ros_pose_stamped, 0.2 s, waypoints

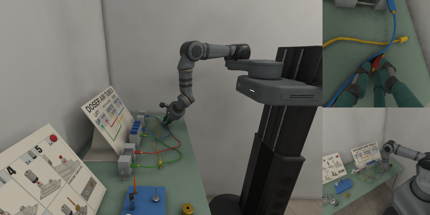R 532 -181 25, 36 -57 -74, 40 -62 67, 22. Base. Camera 540 780 477, 2 -94 -34, -100 -2 1
pose: {position: {x: 0.5321, y: -0.1814, z: 0.0245}, orientation: {x: 0.895, y: 0.262, z: 0.096, w: 0.349}}
gripper: {position: 0.0218}
base: {forward: 0.0000, left: 0.0000, turn_left: 0.000}

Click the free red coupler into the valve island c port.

pose: {position: {x: 0.5317, y: -0.1823, z: 0.0165}, orientation: {x: 0.896, y: 0.262, z: 0.098, w: 0.346}}
gripper: {position: 0.0000}
